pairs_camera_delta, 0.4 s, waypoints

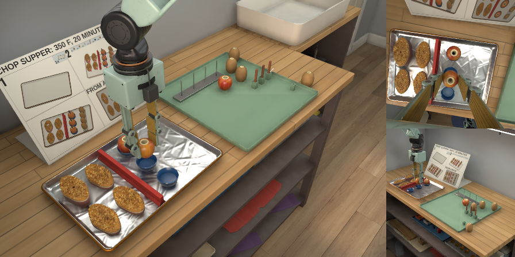R -132 39 938, 1 76 65, 66 -49 56, 52. Camera 728, -1 -76 -65

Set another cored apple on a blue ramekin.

position x=+1 y=+6 z=+5 rotation rx=+0.1 ry=+0.0 rz=-0.1 grip=-6
